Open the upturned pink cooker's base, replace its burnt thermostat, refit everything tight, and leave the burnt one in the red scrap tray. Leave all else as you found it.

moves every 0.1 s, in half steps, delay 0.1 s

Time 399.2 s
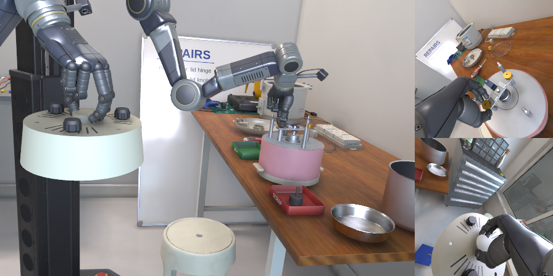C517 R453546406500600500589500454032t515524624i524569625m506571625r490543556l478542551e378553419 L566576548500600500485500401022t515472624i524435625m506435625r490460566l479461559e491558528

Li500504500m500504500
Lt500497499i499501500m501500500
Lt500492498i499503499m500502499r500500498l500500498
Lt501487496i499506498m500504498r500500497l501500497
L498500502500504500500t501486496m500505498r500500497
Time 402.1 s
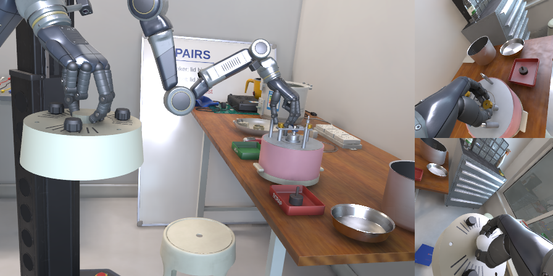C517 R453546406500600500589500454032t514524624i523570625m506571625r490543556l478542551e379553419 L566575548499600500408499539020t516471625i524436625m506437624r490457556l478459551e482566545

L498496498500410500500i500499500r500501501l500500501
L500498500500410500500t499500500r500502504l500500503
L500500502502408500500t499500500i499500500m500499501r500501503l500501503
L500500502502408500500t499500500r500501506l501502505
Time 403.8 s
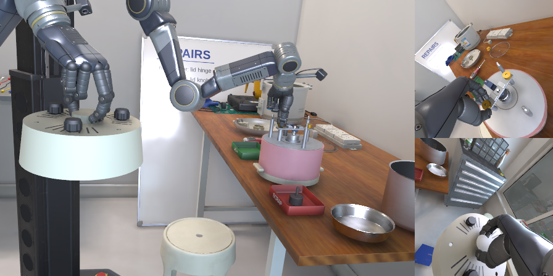C517 R453546406500600500589500454032t514524624i523570625m506571625r490543556l478542551e378553419 L566576548500600500482500402017t515470625i524438625m506437626r490460566l479461559e490558529

L498500502500504500500t504468485i498514494m499515492r500500497
L498500502500524500500t504469486r500500497l501500497
L498500502500548500500t503469486i498514495m499517492r500500497
L496500503500574500500t503468485i497515495r500500497l501499498
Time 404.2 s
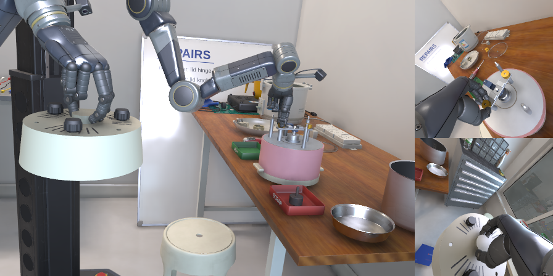C517 R453546406500600500589500454032t514524624i523570625m506571625r490543556l478542551e378553419 L566576547500600500475500403013t516466624i524439624m506438625r490460563l479461557e489559530

L496500503498594500500i497514495r500500497l500500498
L499500504498602500500t502471487i498513495m499515493r500500497l500500498
L499500504500604500500t501475489i498512495m499514494l500500498
L499500504500604500500t500477491i499511496m500512495r500499497l500499498
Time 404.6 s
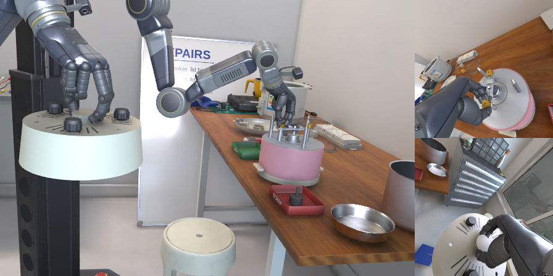C517 R453546406500600500589500454032t514524624i523570625m506571625r490543556l478542551e379553419 L566576547499600499421499438013t517466624i523439625m506438625r490460560l479460554e479566538

L499500504500604498500t500478492i498510497l500499498
L499500504498606498500t499479492i499509497m500511495
L499500504498602500500r499499499l500499499
L500500502498586500500t499481493m500509496l500499499
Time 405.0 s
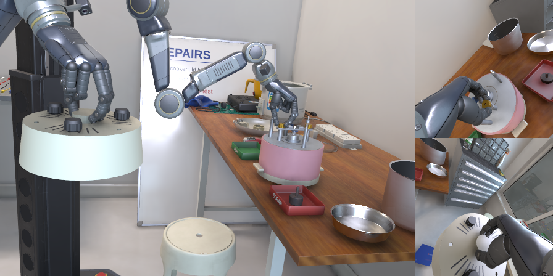C517 R453546406500600500589500454032t514524624i523570625m506571625r490543556l478542551e379553419 L566576548500600500401499512013t517467624i524439625m506439625r490459557l479459552e477567544

L500498502498566498500t499480493r500498499
L498498498500538498500t495477491i498513496m501508496
L497498496500516500500
Lt494480492i497514496m501506497
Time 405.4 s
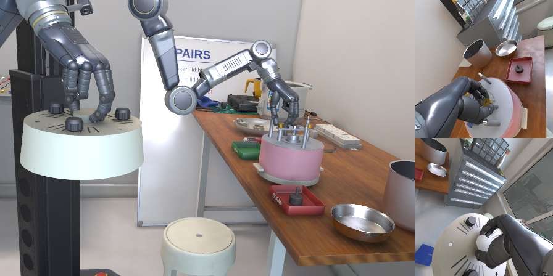C517 R453546406500600500589500455032t514524624i523570625m506571625r490543556l478542551e379553419 L566576549500600500417500556010t525464623i525436625m505443623r490458556l478458551e484565546

Lt493481492i497513496m501505497
Lt495486495i498510497m501504498
Lt498495499i500504499m500501499
Lt500501500i500499500m500499500
Lt499502500i500498500m500497500
Lt499503500i500497500m500496500
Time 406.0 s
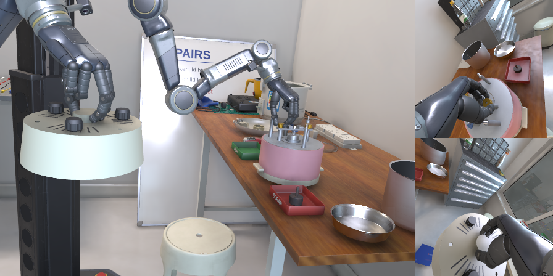C517 R453546406500600500589500454032t514524624i523570625m506571625r490543556l478542551e379553419 L566576549500600500418500558011t526465624i525435626m505443624r490457556l478458551e484565547

Lt499503500i500497500m500494501
Lm500494501
L499496494i500501500m500494501
Lm500494501
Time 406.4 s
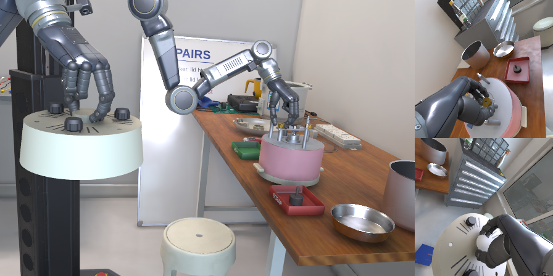C517 R453546406500600500589500454032t514524624i523570625m506571625r490543556l478542551e379553419 L566576549500600500418500558017t525469624i525431626m505442623r490457556l478458551e484565546

Lm500493501
hold
Lm500493502
Li500502499m500493502
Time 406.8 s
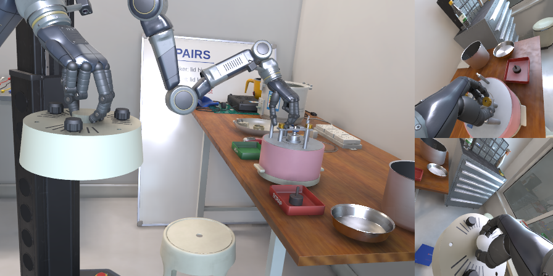C517 R453546406500600500589500454032t514524624i523570625m506571625r490543556l478542551e379553419 L566577548500600500419500558018t525469624i525431626m505440623r490457556l478458551e484565546

Lm500492502
Li499503499
Lm500492503
Li499504499
L500496498500498500500t490502500i498503499m502492503r500502510l501503509
L501496494500494500500t491497500i498505499m502496502r500502509l501503508
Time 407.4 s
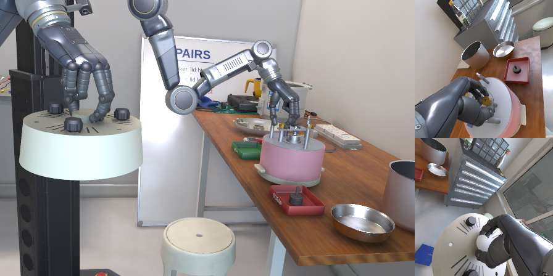C517 R453546406500600500589500454032t514524624i523570625m506571625r490543556l478542551e379553419 L566576548500600500418500558020t524469624i525430626m505439623r490458556l478458551e484565546

L502496490498490500500t494491498i498508499m501500501r500501504l500501504
L502494490498476500500t497484495i498511498m501503499r500500497l500499498
L501492494500458500500t498506501i499504500m501494502r500500502l500500501
L499488496500430500500t498508502m501492503r500500502l500500502
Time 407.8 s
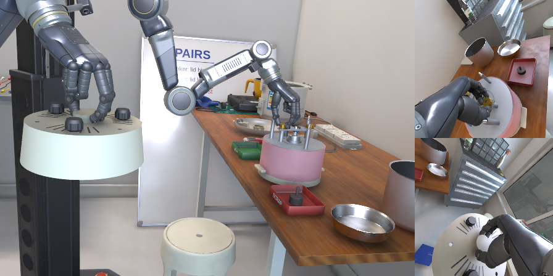C517 R453546406500600500589500455032t514524624i523570625m506571625r490543556l478542551e379553419 L566576547499600500411499546013t516465623i524433626m506441623r490459562l479460557e483565546

L498484498500406500500t499509502i499504500m501491503
L498488500500396500500t500504500r500500502l500500501
L498496500500394500500t501500500m500500499
L500500500502394500500t500498500i500501499m500502499
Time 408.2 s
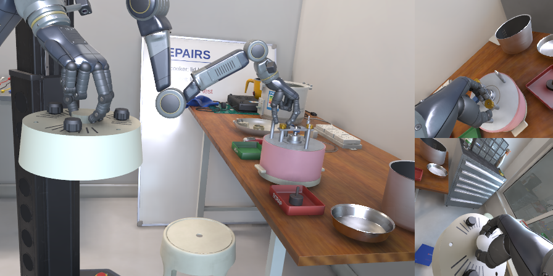C517 R453546406500600500589500454032t514524624i523570625m506571625r490543556l478542551e378553419 L566574546499600499402499479025t515473624i523436626m507432626r490460566l478461559e478567542

L500500502502394500500i500500499
L500500502500394500500i500499500
L500500502500398500500
L498506502502414500500
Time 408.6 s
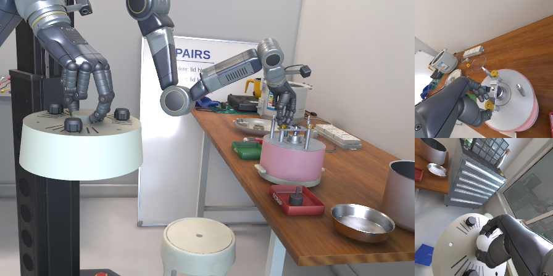C517 R453546406500600500589500454032t514524624i523570625m506571625r490543556l478542551e379553419 L567574546500600499446499416022t515472625i523435625m507434625r490460566l478461559e483563534

L498510502502436500500
L498510502500464500500
Lt501499499
hold
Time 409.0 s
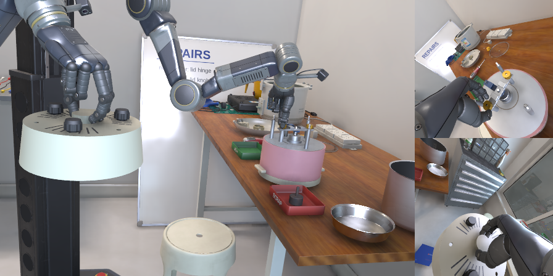C517 R453546406500600500589500454032t514524624i523570625m506571625r490543556l478542551e378553419 L567576546500600500483500401023t514473625i523435625m507434625r490460566l478461559e491558528

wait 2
Lt501498500
Rt504527491i499487496 Lt501500500i500505500m500505500
Lt500501500
Lt500499500i500501500m499500500
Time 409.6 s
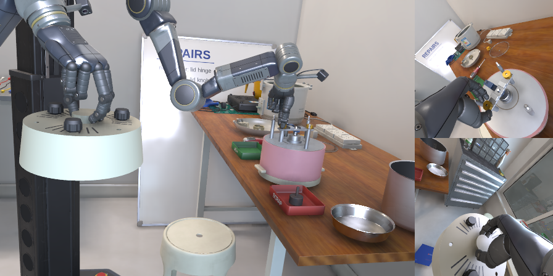C517 R453546406500600500589500454032t514524624i523570625m506571625r490543556l478542551e378553419 L566576546500600500483500401022t515473624i523436626m507435625r490460566l478461559e491558528

Lt501486497i499504498m499503498r500500498l501500499
Lt503467487i498514494m499513493r500500497l501500497
L498498502t506453475i497522490m499521489
L499498504500512500500t507454474i497523489r500500497l500500497
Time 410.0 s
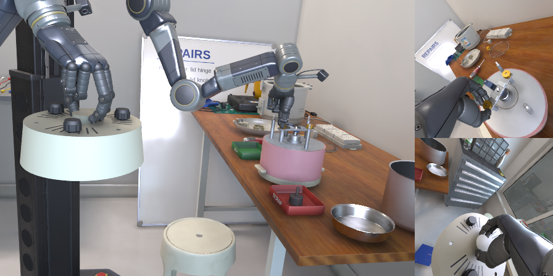C517 R453546406500600500589500454032t515524624i524569625m506571625r490543556l478542551e378553419 L566576546500600500483500401013t514469623i523440625m506442623r491460564l479461557e491558528

L499498504500534500500t508456476r500500497
L499498504500556500500t508460479i496521490m499515492l501499498
L499498504498570500500t507464483i502519493m500512495r499500497l501499498
L497498505498576500500t503467486i505518494m501508496l500499498
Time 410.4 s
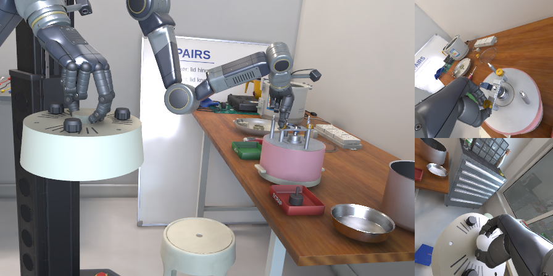C517 R453546406500600500589500454032t515524624i524569625m506571625r490543556l478542551e378553419 L566576546500600500454500411012t517468624i515439624m504444622r491460561l479460555e486561531

L499498504500580500500t500470487i504519493m501506497r500499497l500500498
L501500504500582498500t498475490i500515495m500505497r500499497l500500498
L500498502500580498500t500482494i499512496m501500500l500499498
L498498502500570500500t501487496i499509497m501498501r500499498
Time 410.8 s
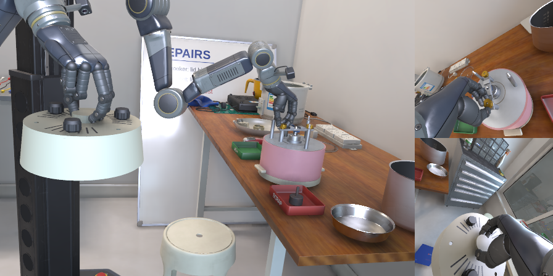C517 R453546406500600500589500454032t515524624i524569625m506571625r490543556l478542551e379553419 L566576546500600500412500452010t514466623i524438626m505445622r490459557l479460552e478566538

L498498502500556500500t501490497i498508497m500498501
L498498502500538500500t501492498i498508498r500498499
L498498500500518500500i498511497
Lt502486495i497515495m500502499
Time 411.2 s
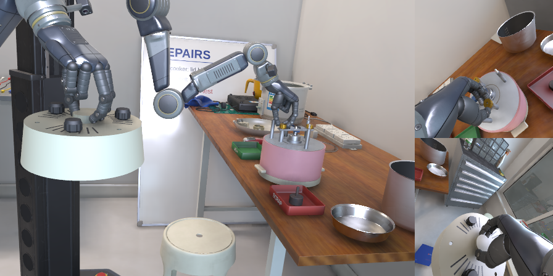C517 R453546406500600500589500454032t515524624i524569625m506571625r490543556l478542551e379553419 L566576547500600500401500487012t514467624i525437626m506443623r490457556l478459551e476567542

Lt503485494m500503499
Lt503484495i497516495m500504500
Lt501492498i499508498m500501500
Lt500500501i501500500m500499500
Lt500502500i500498500m500498500
Lt500503500i499497500m500496500
